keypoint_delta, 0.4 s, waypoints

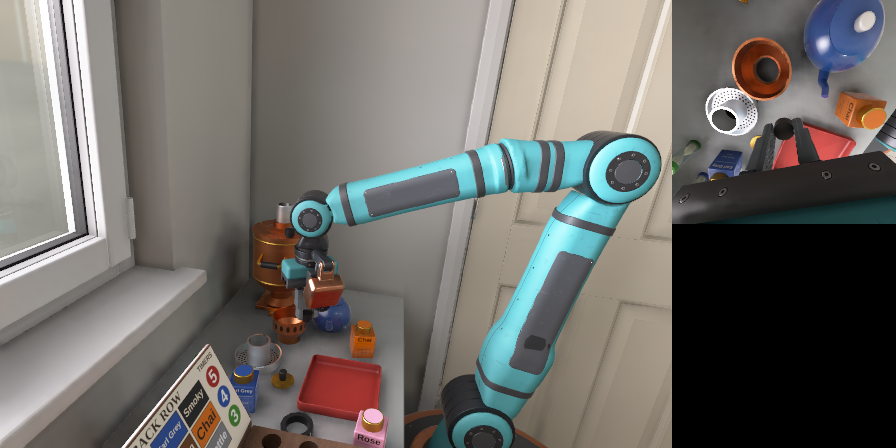R -28 448 769, 0 100 0, 92 0 40, 25. Camera 558, 2 30 95, 100 -8 0

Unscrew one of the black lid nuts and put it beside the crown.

R501581499523500511478500489
